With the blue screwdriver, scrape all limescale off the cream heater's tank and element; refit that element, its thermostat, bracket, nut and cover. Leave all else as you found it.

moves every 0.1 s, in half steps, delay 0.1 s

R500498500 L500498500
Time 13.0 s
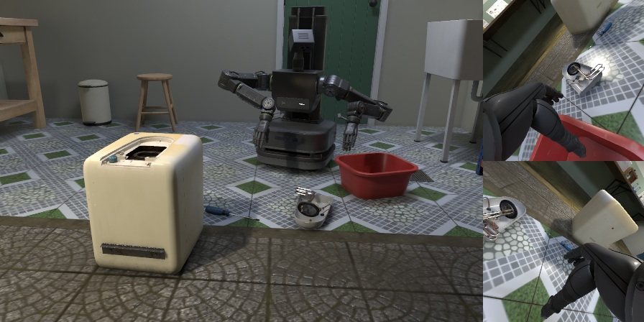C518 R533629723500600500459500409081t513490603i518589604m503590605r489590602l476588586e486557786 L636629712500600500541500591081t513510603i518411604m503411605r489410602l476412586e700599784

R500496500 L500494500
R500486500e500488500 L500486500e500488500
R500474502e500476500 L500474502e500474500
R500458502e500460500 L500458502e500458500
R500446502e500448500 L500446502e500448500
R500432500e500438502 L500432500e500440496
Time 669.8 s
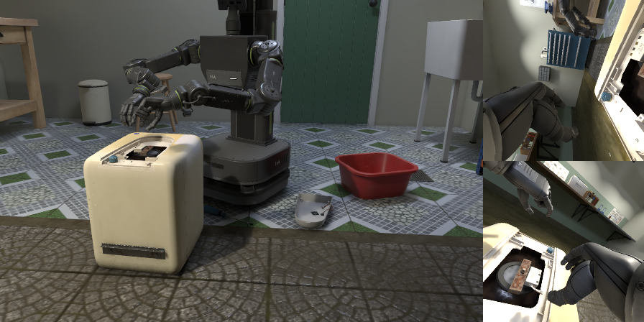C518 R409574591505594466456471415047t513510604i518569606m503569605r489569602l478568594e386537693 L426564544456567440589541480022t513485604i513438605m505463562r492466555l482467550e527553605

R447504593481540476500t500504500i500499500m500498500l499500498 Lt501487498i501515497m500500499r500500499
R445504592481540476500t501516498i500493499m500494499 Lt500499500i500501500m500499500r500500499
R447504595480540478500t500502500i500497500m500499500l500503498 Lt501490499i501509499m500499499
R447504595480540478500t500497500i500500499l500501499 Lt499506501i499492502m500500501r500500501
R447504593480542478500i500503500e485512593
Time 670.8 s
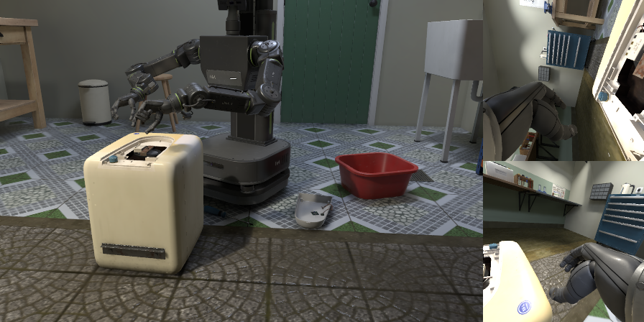C518 R388575625506579439412475459040t513513604i517566605m503565605r490566602l477568592e377545730 L426566544456567440589541480021t512484604i513437606m505464562r492466556l482467550e527554605

R449504591480540478500
R449504591480540478500e503474579
R449504591480540478500
R452504587482538480500
R466502565488528484500
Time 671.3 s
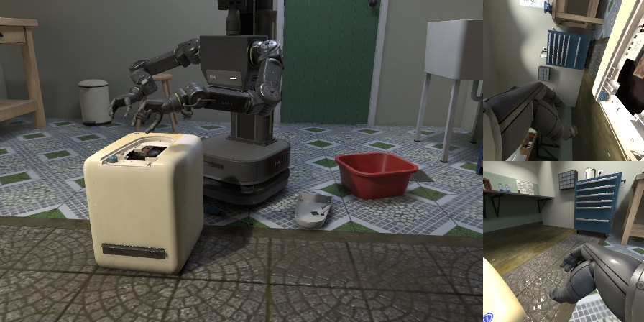C518 R378576642500570428402486487040t513513604i517566605m503565605r490566602l477568592e378542747 L426566544456567440589541480022t512484604i513437606m505464562r492466556l482467550e527554605

R480502538
R492500515496508496500
hold
hold
hold
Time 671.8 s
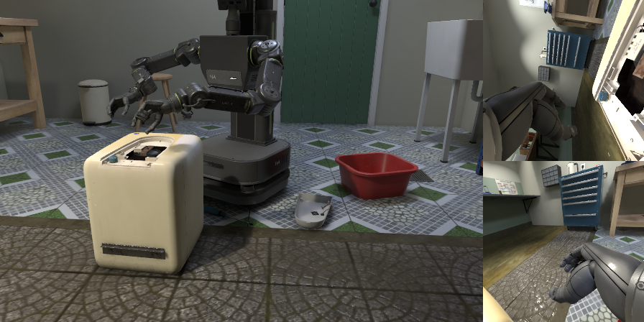C518 R374576649496566425400491497040t513513604i517566605m503565605r490566602l477568592e378539753 L426566544456567440589541480022t512484604i513437606m505464562r492466556l482467550e527554605

hold
Re506518503
R502498500e515538508
Re525558513
Re535572514
Re545584513
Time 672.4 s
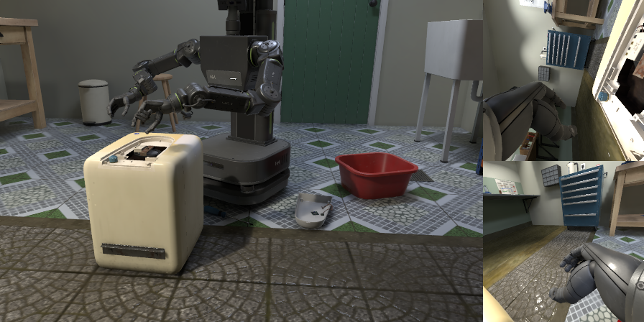C518 R375576648496566425400492497040t513513604i517566605m503565605r490566602l477568592e380543754 L426566544456567440589541480022t512484604i513437606m505464562r492466556l482467550e527554605

Re555594510
Re568604506
Re581612499
Re594618489
Re607620476
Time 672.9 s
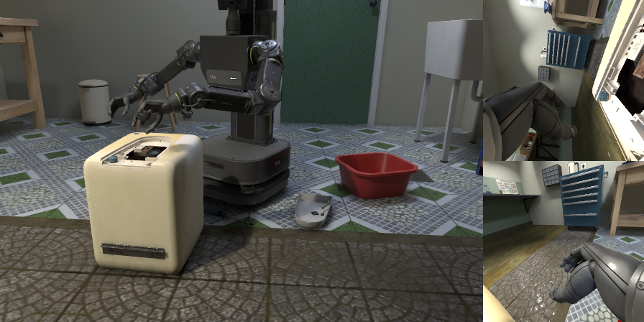C518 R375576648497567425400492497040t513513604i517566605m503565605r490566602l477568592e390560756 L426566544456567440589541480022t512484604i513437606m505464562r492466556l482467550e527554605

Re617618463
Re616602455
Re585570463
hold
R500500502
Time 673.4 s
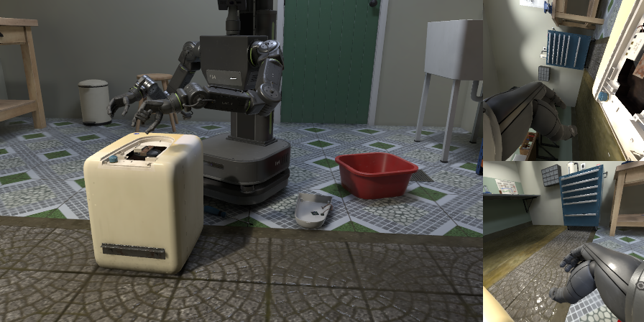C518 R374576649496566425400492497040t513513604i517566605m503565605r490566602l477568592e410581750 L426566544456567440589541480022t512484604i513437606m505464562r492466556l482467550e527554605

hold
hold
hold
B499500501
B493500508
B482500520
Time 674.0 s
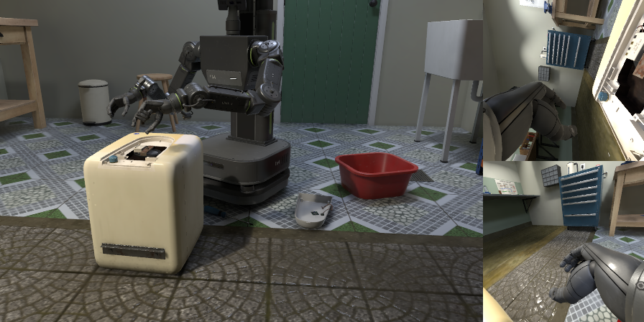C518 R374576649496566425400491497040t513513604i517566605m503565605r490566602l477568592e413583749 L426566544456567440589541480022t512484604i513437606m505464562r492466556l482467550e527554606

B470499534
B459498546
B450497557
B442496566
B437496573
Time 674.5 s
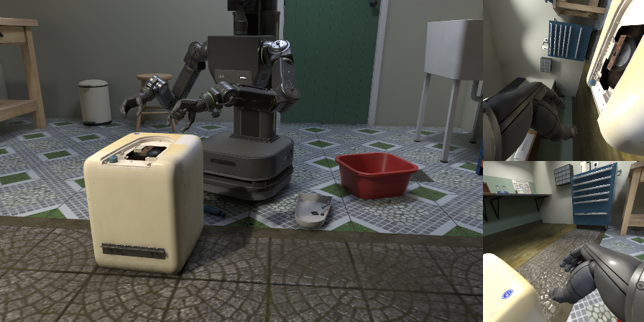C518 R393576647506566425402491484040t513513604i517566605m503565605r490566602l477568592e418583752 L459566550465567435591541492022t512484604i513437606m505464562r492466556l482467550e550554624

B433495576
B432495577
B433495576
B437496573
B443496566
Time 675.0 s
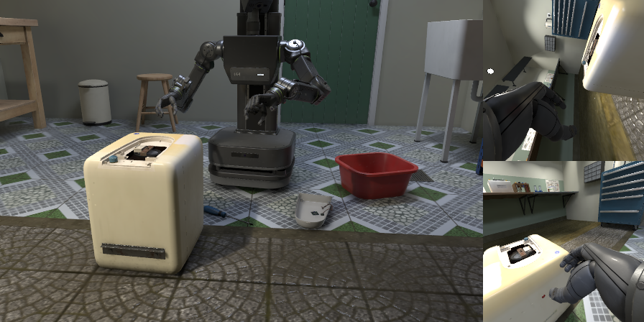C518 R432576651526566430410491458040t513513604i517566605m503565605r490566602l477568592e427583758 L521566576483567428590541517022t512484604i513437606m505464562r492466556l482467550e589554672

B451497557
B460498546
B470499534
B482500520
B493501510
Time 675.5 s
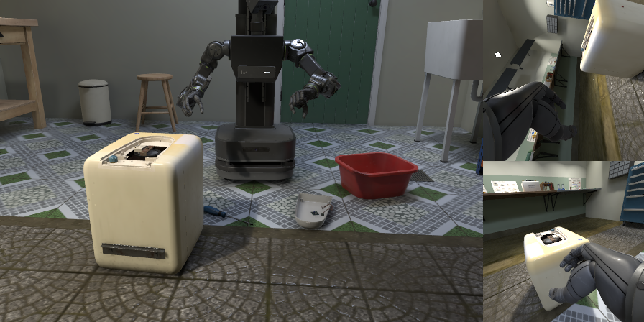C518 R457576660539566436419491441040t513513604i517566605m503565605r490566602l477568592e432583764 L560566603498567426585541534022t512484604i513437606m505464562r492466556l482467550e607554711

B495508512
B490520525
B481534541
B474544555
B470550564
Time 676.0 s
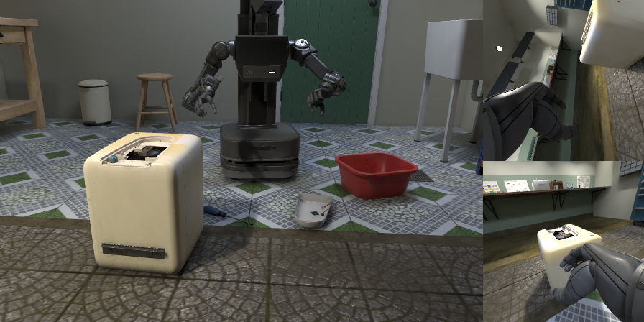C518 R475576660545566440424492435040t513513604i517566605m503565605r490566602l477568592e441583763 L582566612504567426582540541022t512484604i513437606m505464562r492466556l482467550e621554724

B468552568
B468552568
B470548563
B475541554
B481531541
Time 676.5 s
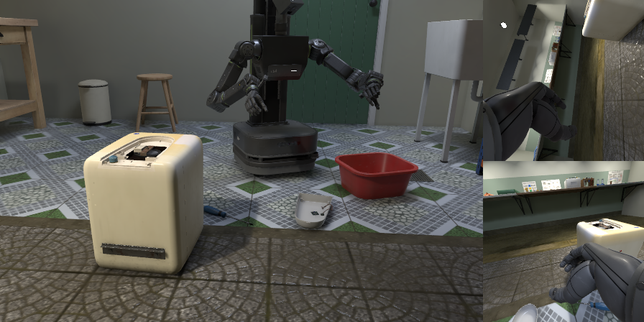C518 R533576671557566452442491419040t513513604i517566605m503565605r490566602l477568592e475583762 L648566650521567429569541559022t512484604i513437606m505464562r492466556l482467550e659554767

B489520525
B496510511
B499513510
B498526520
B496541531
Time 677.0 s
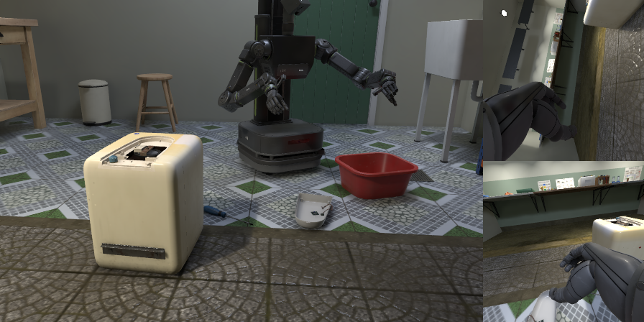C518 R554577678562566458450492414040t513513604i517566605m503565605r490566602l477568592e489583764 L670566667528567431564540565022t512484604i513437606m505464562r492466556l482467550e671554785

B495548536
B496545534
B497533525
B499515512
hold
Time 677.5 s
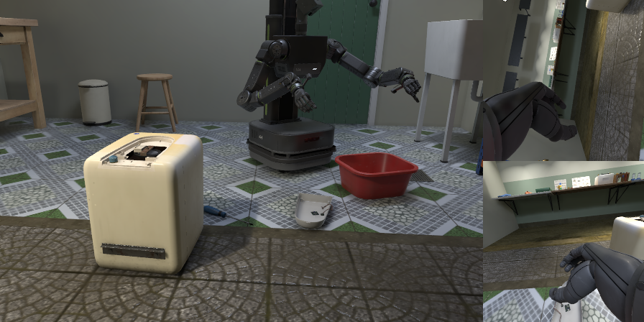C518 R589576689566567464460491409040t513513604i517566605m503565605r490566602l477568592e514583767 L706566692535567435556541572022t512484604i513437606m505464562r492466556l482467550e693554808

hold
hold
hold
hold
hold
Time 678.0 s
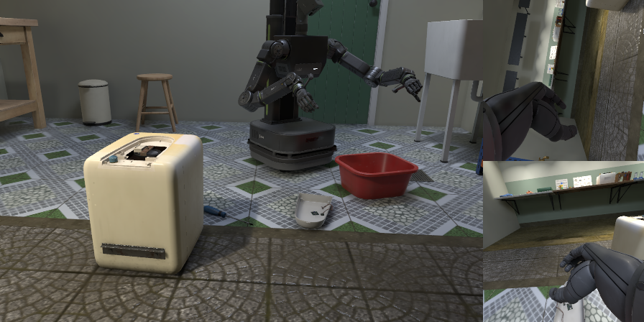C518 R590576689566566465460491409040t513513604i517566605m503565605r490566602l477568592e515583767 L707566692536567435556541572022t512484604i513437606m505464562r492466556l482467550e694554809

R500500500 L500500502
R500508502e500510500 L500508502e500510498
R500520502e500522500 L500520502e500522498
R500536502e500538500 L500534500e500536498
R500548500e500550500 L500548500e498550498
R500562500e502558504 L500562500e498558498
R500568500e501560506 L498568502e496562500
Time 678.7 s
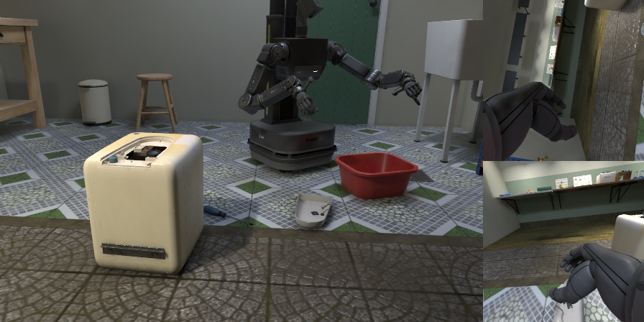C518 R590581689566566465460491409040t513513604i517566605m503565605r490566602l477568592e515587767 L707570692536567435556541572022t512484604i513437606m505464562r492466556l482467550e694559809

R500566502e499560506 L498564502e498560500
R500560502e500558502 L498560502e498560500
R500558502e500558500 L500558502e498558498
R500556500e500558498 L500554500e500558498
R500556500e500558498 L500556500e500558498
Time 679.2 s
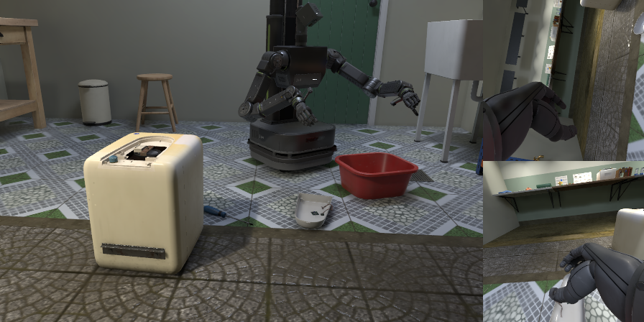C518 R590593689566566465460491409040t513513604i517566605m503565605r490566602l477568592e515599768 L707583692536567435556541572022t512484604i513437606m505464562r492466556l482467550e693570809

R500556500e500560498 L500556500e500558498
R498558500e500560500 L500558502e500560500
R498558502e500560500 L500558502e500560500
R500558502e500560500 L500556502e500560500
R500558502e502560500 L500558500e498560498
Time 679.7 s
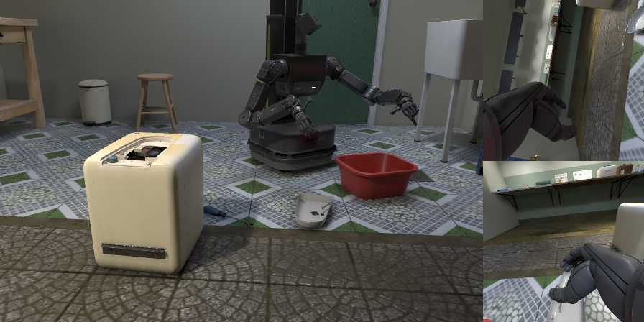C518 R590605689566566465460491409040t513513604i517566605m503565605r490566602l477568592e515610768 L707594692535567435556541572022t512484604i513437606m505464562r492466556l482467550e693582809

R500558500e502560500 L500556500e498560498
R500556500e502558498 L498556500e498558498
R500556500e500558498 L498556502e500558500
R500554500e500558498 L500554502e500558500
R500548500e501556494 L500548502e502556500
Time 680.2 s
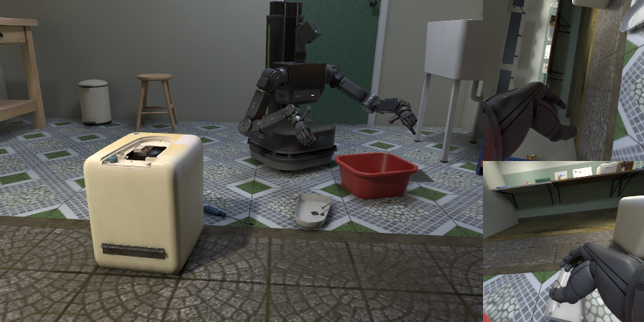C518 R590616689566566465460491409040t513513604i517566605m503565605r490566602l477568592e515621768 L707606692535567435556541572022t512484604i513437606m505464562r492466556l482467550e693593809

R500538500e501550492 L500538500e502548498
R500524502e501534494 L500522500e502532498
hold
hold
hold
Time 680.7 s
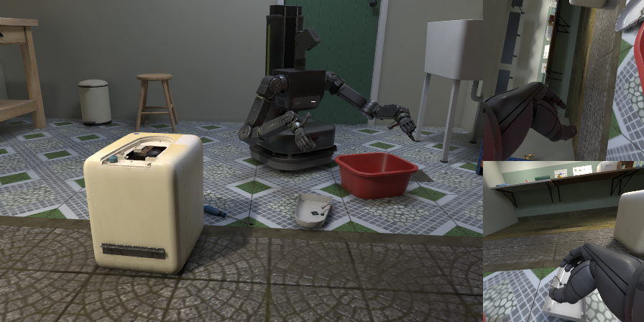C518 R590623689566566465460491409040t513513604i517566605m503565605r490566602l477568592e515630767 L707613692536567435556541572022t512484604i513437606m505464562r492466556l482467550e694601809

hold
R505538491 L500526498
R510576483 L501550492500502500500
R515610478500502500500 L501572490
R517624476e524522533 L503576488
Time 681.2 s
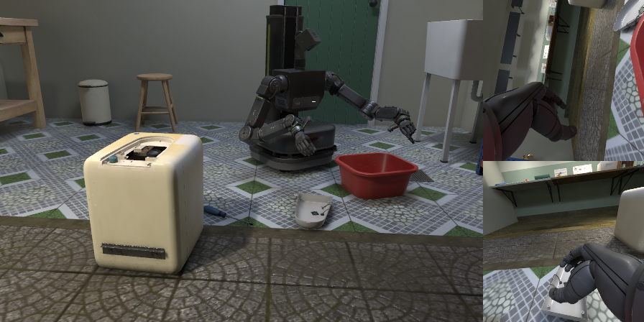C518 R591629688566566465460491409040t513513604i517566605m503565605r490566602l477568592e516631768 L707617691535567435556541572022t512484604i513437606m505464562r492466556l482467550e693602809

R517628476e529520528 L501558492
R517630476498502500500e536520522 L500534496
R517630476e542520519
R517624476e541516509
R514592483500502502500e530510501
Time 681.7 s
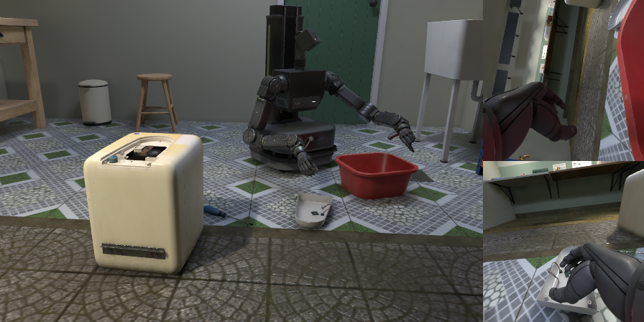C518 R594654683566566464459491409040t513513604i517566605m503565605r490566602l477568592e521635773 L707626690535567435556541572022t512484604i513437606m505464562r492466556l482467550e690605807

hold
hold
R502506500500500500500
R500502500
hold
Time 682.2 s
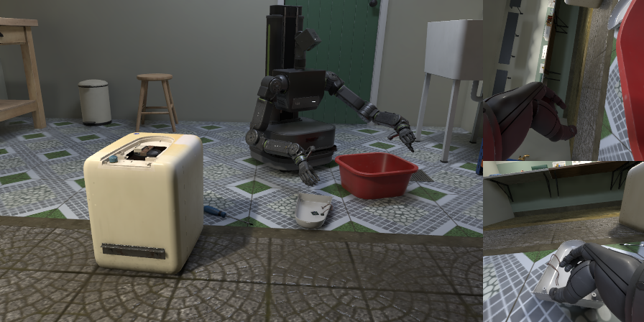C518 R595663681565566463458491410040t513513604i517566605m503565605r490566602l477568592e525636774 L707626690535567435556540572022t512484604i513437606m505464562r492466556l482467550e690605807

hold
hold
hold
R500498498
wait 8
R494542497500496500500
R491580495500492500500
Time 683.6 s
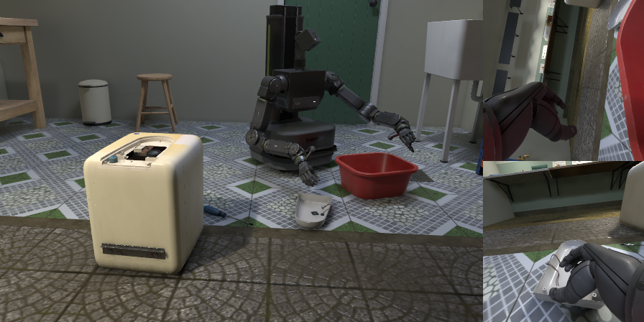C518 R595663681565566463458491410040t513513604i517566605m503565605r490566602l477568592e525636773 L707626690535567435556540572022t512484604i513437606m505464562r492466556l482467550e690605807

R489602495500490500500e512504499
R490598497e511500491
R494584499e512500487
R496570500500498500500e514500487
R498548500e511500491
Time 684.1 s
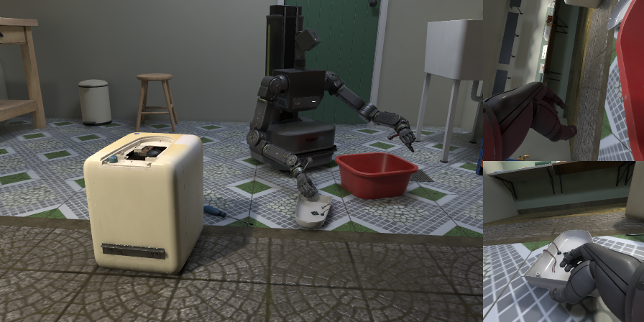C518 R594679680567566466462491408040t513513604i517566605m503565605r490566602l477568592e527636773 L707626690535567435556540572022t512484604i513437606m505464562r492466556l482467550e690605807

hold
hold
R500512502l499500500
hold
hold
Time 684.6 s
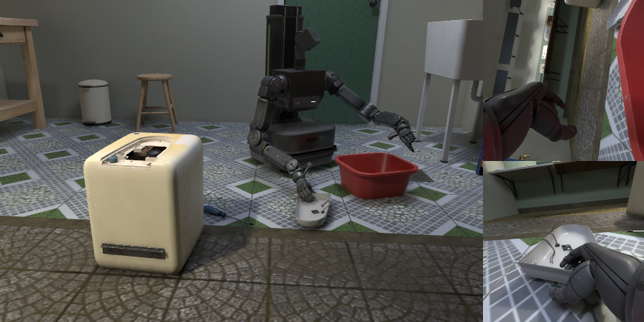C518 R594684680566567466463490408040t513513604i517566605m503565605r491566602l478568592e528636771 L707626690535567435556541572022t512484604i513437606m505464562r492466556l482467550e690605807

Rt500503500i500497500m500497500r499498500l499497500
Rt500505500i500495500m500495500r499495500l499495500
Rm500495500l499495500
R500510502501500494500t500504500i500495500m500495500l499495500
Rt500504500i500496500m500495500r499496500l498494500
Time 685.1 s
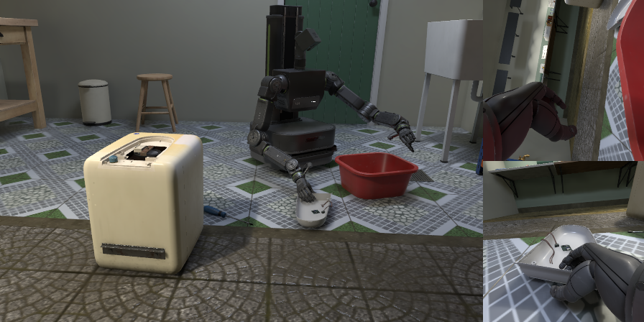C518 R594684680565568466463489408032t513517604i517561605m503561605r491565602l479564591e528636771 L707626690535567435556541572022t512484604i513437606m505464562r492466556l482467550e690605806

Rt500504500i500496500m500495500r499496500
Rt500504500i500496500m500495500r499496500l498495500
Rt500504500i500496500m500495500r499496500l498495501
Rt500504500i500496500m500494500r499496500l498495501
Rt500504500i500496500m500494500r499496500l498495500
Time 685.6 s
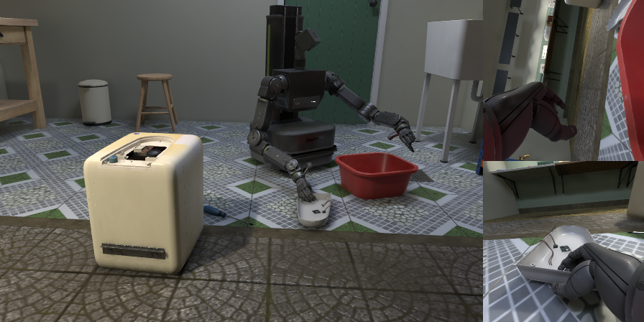C518 R594684679565568466464489407019t513522604i517555605m503553606r490562602l479558592e528636771 L707626690535567435556541572022t512484604i513437606m505464562r492466556l482467550e690605806

Rt500504500i500496500m500494500r499496500l497495500
Rt500504500i500495500m500494500r499500500l497495500
Rt500504500i500495500m500494500l497496500
Rt500504500i500495500m500495500l497495500
Rt500499500i500495500l497495500
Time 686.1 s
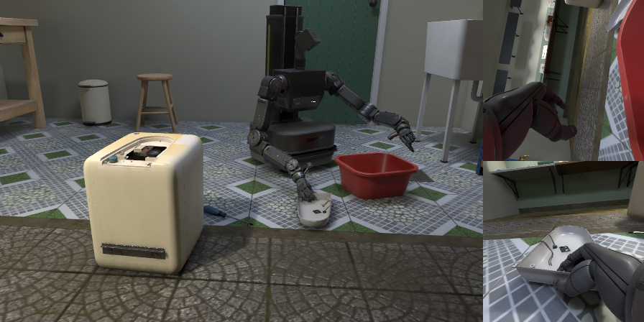C518 R594684679565568466464489407007t513527605i517548605m503544606r490562601l480552592e528636771 L707626690535567435556541572022t512484604i513437606m505464562r492466556l482467550e690605806

Ri500495500r500501501l497495500
Rt500502499i500497500m500499499l497493500
Rt501520493i500492496m500495497r500499500l497490500
Rt504535482i499485491m501490494r500497500
Rt506542473i498481487m501488493r500495499
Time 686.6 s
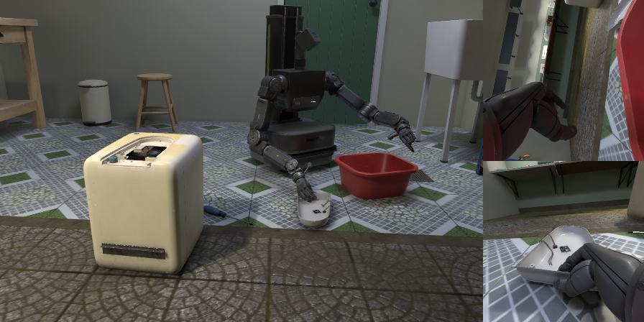C518 R594684680565568466464489407000t513530604i517540604m503541605r490562602l482545592e528636771 L707626690535567435556541572022t512484604i513437606m505464562r492466556l482467550e690605806

Ri499485490l495495499
Ri499485490l495495498
Rr499496500
Ri499484490
hold
hold
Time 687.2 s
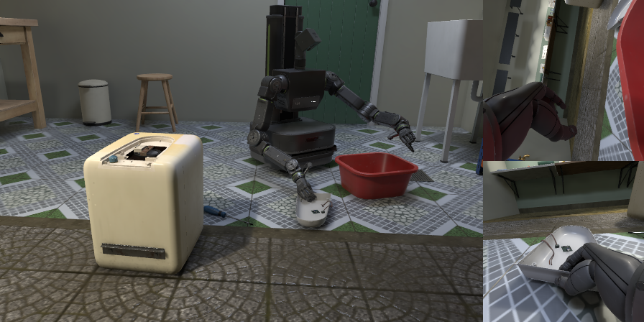C518 R594684680565568466464488407000t513532603i517539603m504541605r490558601l482544592e528636771 L707626690535567435556541572022t512484604i513437606m505464562r492466556l482467550e690605806

R500490502
R500468502
R500444502
R500422500i499483489r500497500l498496499
R500410502i499481488m501488492r500498500l500498500
R500404502t504531481i499483490m500490494r500497500e455474475
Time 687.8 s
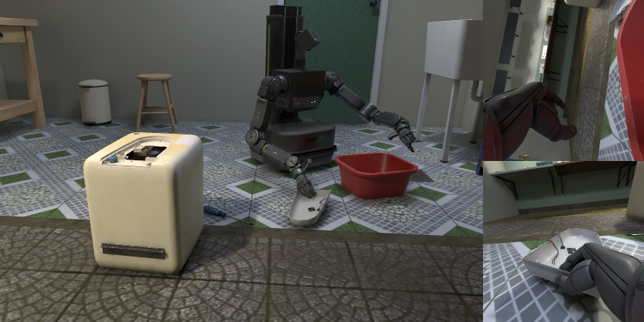C518 R594678680566567466463490408000t513534603i517541603m504540605r489555601l480541591e524635770 L707626690535567435556540572022t512484604i513437606m505464562r492466556l482467550e690605807

R502400502t503529483i499483491
R502404502t504533479i499481488m501490494r500497499l499500500
R502428502t504535476i499478487m500489494r500496499l497500500
Ri499477486
R500480500t504535476i498476485m501488494
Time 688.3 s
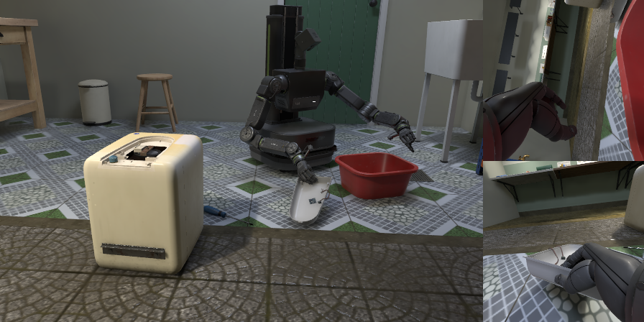C518 R594660680567566466463491408000t515535603i517543604m504539604r490551601l480540591e517631766 L707626690535567435556540572022t512484604i513437606m505464562r492466556l482467550e690605807

Ri498475484m501488493r500498500l499499500
hold
hold
Rt503535476m501489493r501498500
hold
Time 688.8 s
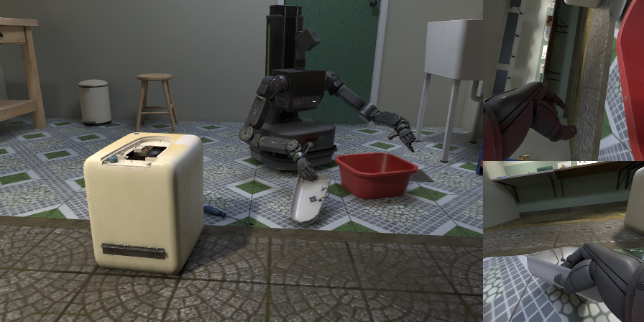C518 R594658680567566466463491408000t515535603i518543604m504539605r490547600l478539591e516630766 L707626690535567435556540572022t512484604i513437606m505464562r492466556l482467550e690605807

hold
Rt502535477i498475484r500498500l501499500
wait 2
R500480500r500498500l499499499
R500460500
R500442500
R500436500t501534477i498474483r500498499e483482476
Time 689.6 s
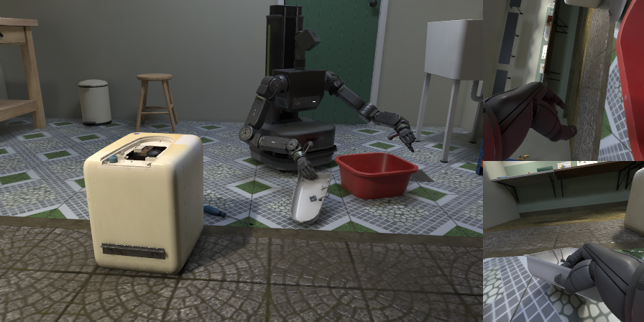C518 R594656680567566466463491408000t515535603i517543604m504539605r490544600l478538591e516630765 L707626690535567435556540572022t512484604i513437606m505464562r492466556l482467550e690605807

R500434500
R500436500
R500452500i498473482m501491494l499501500
hold
hold
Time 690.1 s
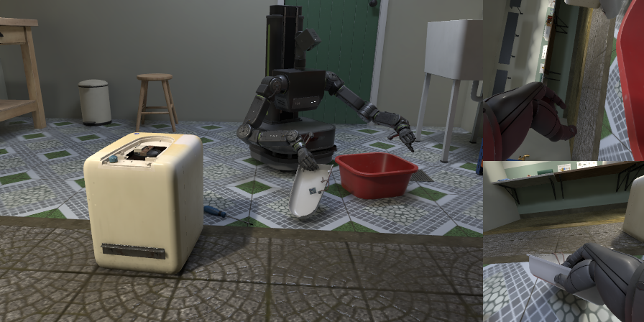C518 R594644680567566467463491408000t515535603i517543604m504538604r490542599l478538591e513626761 L707626690535567435556540572022t512484604i513437606m505464562r492466556l482467550e690605807

R500494502
Rt500534477m501492495
hold
hold
R500498500
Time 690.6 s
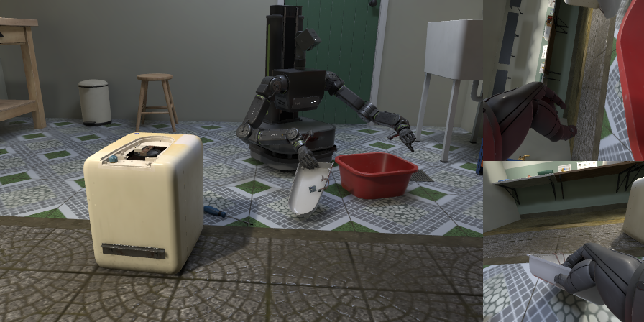C518 R594643680567566467463491408000t515535603i517543605m504538604r490542599l477539591e512626761 L707626690535567435556540572022t512484604i513437606m505464562r492466556l482467550e690605807

hold
hold
Rt499534478i498472481
hold
hold
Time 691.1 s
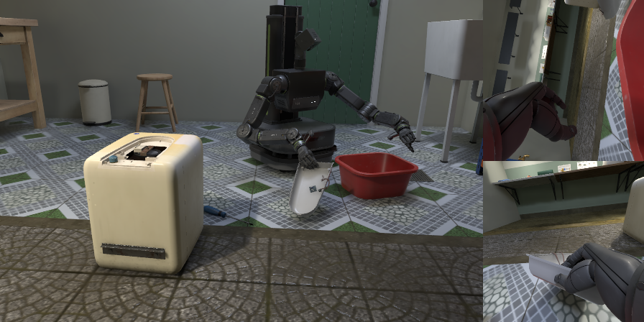C518 R594643680567566467463491408000t515535603i517543604m504538604r490542599l477539591e512626761 L707626690535567435556540572022t512484604i513437606m505464562r492466556l482467550e690605807

hold
R500496500 L500496500
R500488500e500490500 L500490500e498490498
R500478500e500480500 L500478500e498480498
R500464502e500466500 L500466502e498466500
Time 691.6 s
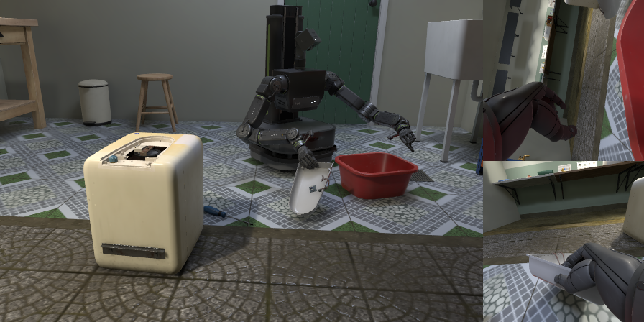C518 R594643680567566467463491408000t515535603i517543604m504538604r490542599l477539591e512626761 L707626690535567435556540572022t512484604i513437606m505464562r492466556l482467550e690605807

R500452502e500454500 L500452502e500454500
R500440502t498534478i498471480m500493496e500446498 L500440502e500444500
R500428500e498440496 L500428502e502438500
R500430500e500440496 L498430500e502438498
R500434500e500442498 L500434500e500440498
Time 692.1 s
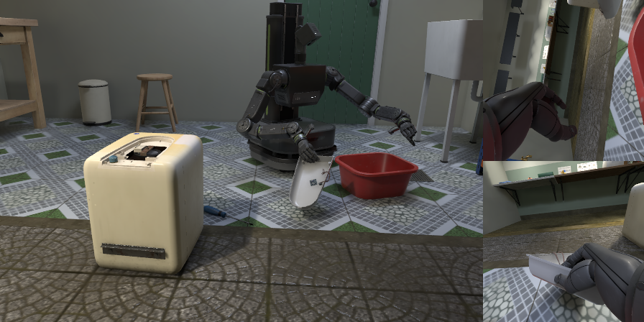C518 R594634680567566467463491408000t515535603i517543604m505538605r490542599l477539591e512617760 L707617690535567435556540572022t512484604i513437606m505464562r492466556l482467550e690596807

R500438500e500442500 L498440502e500442498
R498438500e500442500 L500440502e498442500
R498438500e500440500 L500438502e500440500
R500440502e500442500 L500440502e498442498
R500440502e502442500 L500440502e498442498
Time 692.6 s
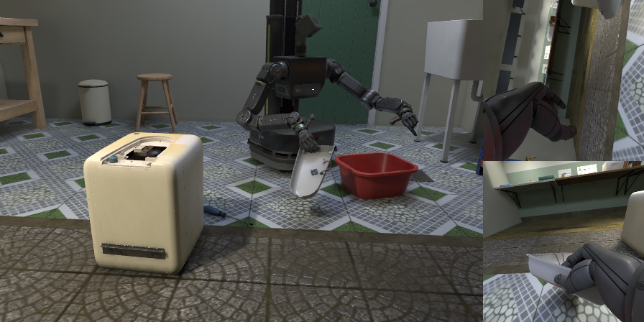C518 R594622680567566467463491408000t515534603i517543604m506538605r490542599l477539591e512606760 L707605690535567435556540572022t512484604i513437606m505464562r492466556l482467550e690585807

R500438502e502442500 L498438502e498440498
R500436500t497534478e502440500 L498436500e500438498
R500440500e502440500 L498440500e498440498
R500438500e500440500 L500438500e498440498
R500438502e500440500 L500440502e498440498
